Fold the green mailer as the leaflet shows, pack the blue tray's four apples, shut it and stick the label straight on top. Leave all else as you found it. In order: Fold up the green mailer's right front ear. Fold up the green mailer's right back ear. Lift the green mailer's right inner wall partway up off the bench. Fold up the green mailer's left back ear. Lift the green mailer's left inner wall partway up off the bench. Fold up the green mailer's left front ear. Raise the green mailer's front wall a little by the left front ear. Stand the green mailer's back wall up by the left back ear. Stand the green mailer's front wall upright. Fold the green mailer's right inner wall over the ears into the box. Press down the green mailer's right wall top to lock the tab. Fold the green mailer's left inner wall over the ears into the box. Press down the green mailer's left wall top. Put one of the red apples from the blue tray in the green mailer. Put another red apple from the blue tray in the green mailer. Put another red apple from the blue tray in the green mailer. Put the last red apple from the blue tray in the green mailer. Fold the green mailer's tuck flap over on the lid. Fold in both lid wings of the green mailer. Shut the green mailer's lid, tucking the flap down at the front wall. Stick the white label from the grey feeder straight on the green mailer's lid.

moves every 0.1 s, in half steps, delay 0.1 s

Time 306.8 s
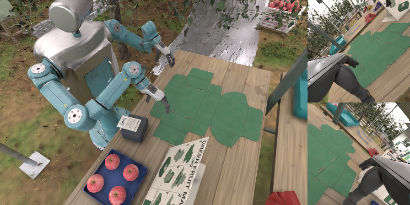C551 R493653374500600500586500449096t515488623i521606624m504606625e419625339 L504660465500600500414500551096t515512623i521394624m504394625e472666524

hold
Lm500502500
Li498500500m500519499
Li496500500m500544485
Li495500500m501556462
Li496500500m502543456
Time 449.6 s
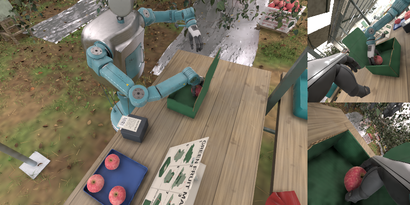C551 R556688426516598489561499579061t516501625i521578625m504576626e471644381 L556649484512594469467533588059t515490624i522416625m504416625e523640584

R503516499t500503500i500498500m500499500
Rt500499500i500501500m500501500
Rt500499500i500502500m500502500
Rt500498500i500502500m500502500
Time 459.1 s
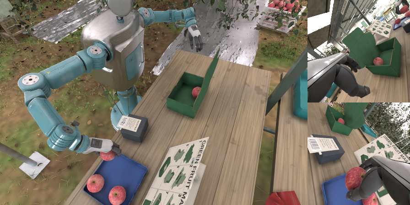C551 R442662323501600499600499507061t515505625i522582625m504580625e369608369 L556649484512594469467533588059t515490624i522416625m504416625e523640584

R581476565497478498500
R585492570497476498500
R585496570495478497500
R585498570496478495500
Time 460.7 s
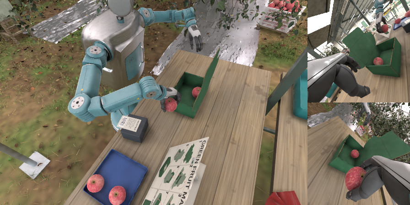C551 R514658381512599489574498567061t515505625i522582625m504580625e424626352 L556649484512594469467533588059t515490624i522416625m504416625e523640584

R584498572495478497500
R581500572497480498500
R579502576498482496500
R570510582498488496500e584502536
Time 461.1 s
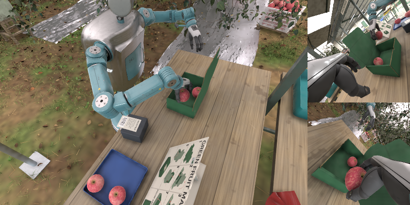C551 R531658396515598489563499577061t515505625i522582625m504580625e446628358 L556649484512594469467533588059t515490624i522416625m504416625e523640584

R558516581497494498500e572500537
R533510554498498499500
R511504520
R500500500
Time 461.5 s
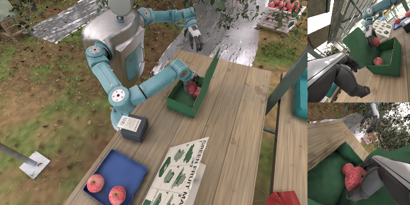C551 R539660408516598488561500579061t515505625i522582625m504580625e456628363 L556649484512594469467533588059t515490624i522416625m504416625e523640584

hold
hold
R504530498
R509562494
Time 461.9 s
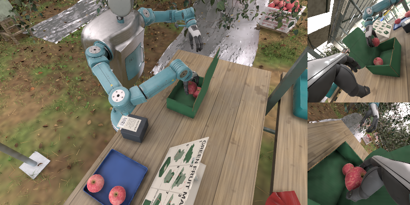C551 R540662407517598488561499579061t515505625i522582625m504580625e456629363 L556649484512594469467533588059t515490624i522416625m504416625e523640584

R510578492
R511574491
R510574492
R512572493
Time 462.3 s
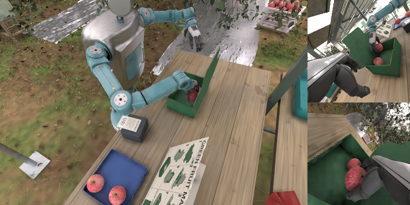C551 R542676406517598488561499579061t515505625i522582625m504580625e455635365 L556649484512594469467533588059t515490624i522416625m504416625e523640584

R508556496
R505536496
R504524498e505504503
R506522499t501510500i499494500m501497500
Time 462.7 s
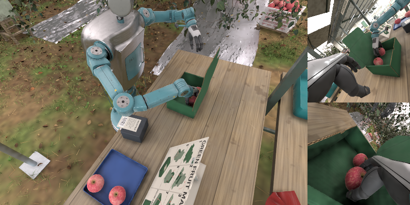C551 R543688405517598488561499579061t515505625i522582625m504580625e455641367 L556649484512594469467533588059t515490624i522416625m504416625e523640584

R503514499t500503500i500498500m500499500
R500506500t500499500i500501500m500501500
Rt500499500i500501500
Rt500499500i500502500m500502500
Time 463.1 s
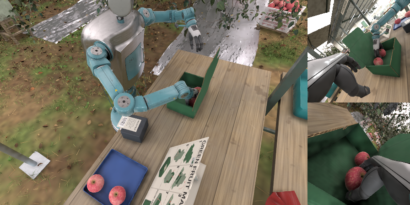C551 R544690405517598488561499579065t515503625i522583625m504582625e456641367 L556649484512594469467533588059t515490624i522416625m504416625e523640584

Rt500498500i500502500m500503500
Rt500494500i500507500m500507500
Rt500494500i500509500m500510500
Rt500497500
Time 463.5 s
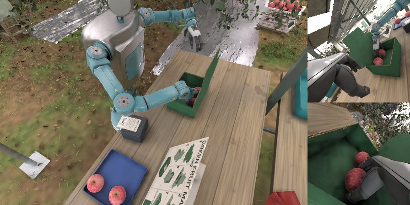C551 R544690405517598488561499579073t515499625i522588625m504586625e456641367 L556649484512594469467533588059t515490624i522416625m504416625e523640584

Rt500501500m500505500
Rt500503500i499501500
Rt500503500
hold
R500498500
hold
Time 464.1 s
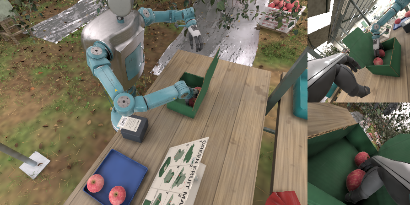C551 R544690405517598488561499579078t516500625i521593625m504593625e456641367 L556649484512594469467533588059t515490624i522416625m504416625e523640584

hold
hold
R493462503
R487422508
R484402509
